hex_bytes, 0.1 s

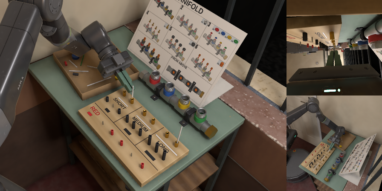R 7 768 778, 57 44 -70, 78 0 63, 3. Base. Camera 855, 5 72 70, 100 -7 0

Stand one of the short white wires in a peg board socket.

82180581E800800800FFF800800800
